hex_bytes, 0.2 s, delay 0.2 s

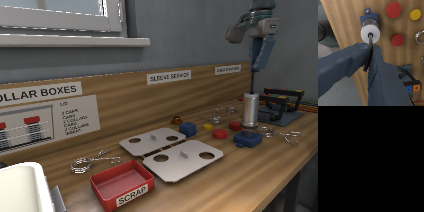R 326 51 639, 0 100 1, -14 -1 99, 5. Camera 1099, -1 25 97, 100 4 0

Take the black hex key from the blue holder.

8118148047E880F4A8FFF
